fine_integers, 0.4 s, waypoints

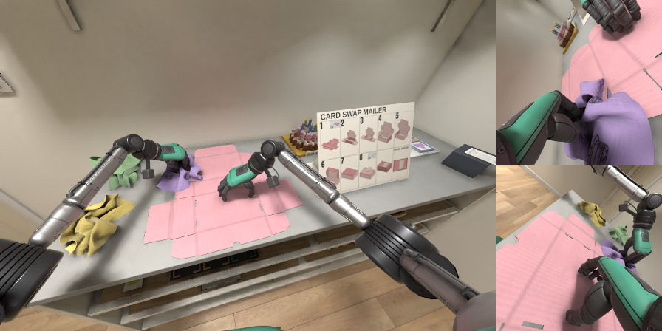R 520 -18 17, 3 1 -100, 0 100 1, 77, tips 12 3 124, 21 93 125, 4 97 125, -12 94 122, -28 93 108. L 683 209 30, 34 9 -94, -41 91 -7, 0, tips 15 -47 122, 23 -57 127, 2 -51 125, -13 -47 122, -27 -49 109. Base. Head -6 33. Camera 147 -10 489, 75 -8 -66, -10 -99 1
52034,-1817,1671,59,31097,161,7716,1174,323,12371,2096,9333,12505,413,9745,12538,-1239,9385,12161,-2767,9341,10768,68299,20853,2989,-6052,27130,148,0,1513,-4705,12155,2263,-5725,12740,232,-5140,12517,-1250,-4742,12188,-2723,-4923,10935,0,0,0,-1017,5789

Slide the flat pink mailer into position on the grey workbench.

51966,-2147,155,203,31266,-48,8190,1980,-309,12367,2097,9312,12507,215,9382,12626,-1249,9450,12161,-2803,9482,10708,68429,20092,3849,-6056,27121,252,0,2035,-7844,10173,1847,-2678,11261,473,-4019,11927,-1251,-4738,12189,-2711,-4923,10936,12,2,0,-993,5791
